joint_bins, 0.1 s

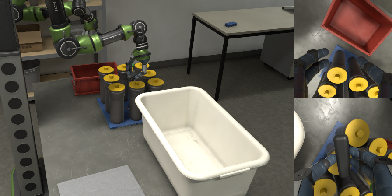R joints -4 3 100 -22 -95 -131, 456 -209 301, -28 16 -95, -58 75 30, 20, tips 0 -19 145, 12 18 146, -12 18 145. L joints -21 -28 131 -29 -74 -134, 329 180 333, 0 1 -100, 91 41 0, 53, tips 0 36 145, 12 -35 146, -12 -34 146. Torso joints 844. Base. Camera -24 -1627 1038, 32 80 -50, 94 -35 4

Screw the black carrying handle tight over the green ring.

124 130 129 130 133 120 10 128 128 128 128 128 128 128 128 128 128 128 128 128 128 128 109 128 128 128 128 128 128 128 128 128 128 128 128 128
